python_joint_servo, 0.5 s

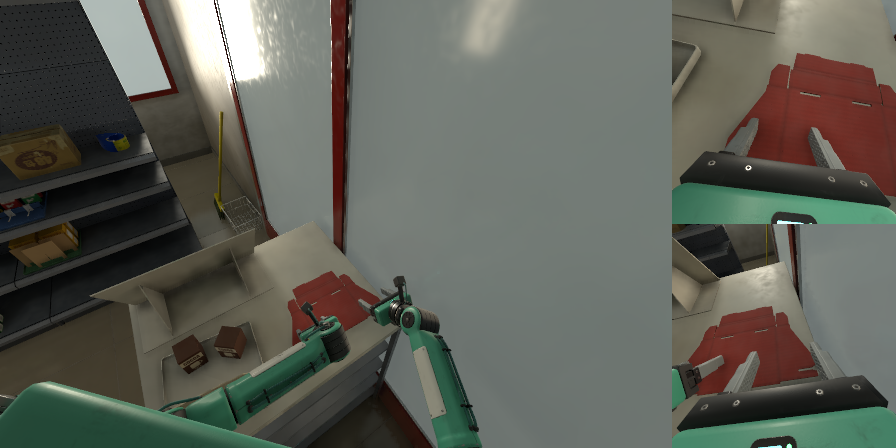R joints 8 -3 -17 81 33 -42 139, 620 1 87, 59 56 -58, 68 -73 -2, 75. L joints 9 13 -46 85 -25 -81 -88, 519 176 19, 48 44 -76, 68 -73 0, 74. Torso joints 910. Base. Head 12 44. Camera 134 16 865, 70 15 -70, 21 -98 0
right.servo_j([0.131, -0.054, -0.289, 1.406, 0.570, -0.733, 2.427])
right.gripper.move(0.075)
left.servo_j([0.162, 0.233, -0.795, 1.487, -0.434, -1.420, -1.542])
left.gripper.move(0.074)
torso.move(0.910)
base.move(0.000, 0.000, 0.000)
head.move(0.210, 0.769)

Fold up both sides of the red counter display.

right.servo_j([0.130, -0.053, -0.289, 1.411, 0.569, -0.735, 2.428])
left.servo_j([0.091, 0.307, -0.782, 1.676, -0.418, -1.504, -1.568])
left.gripper.move(0.077)
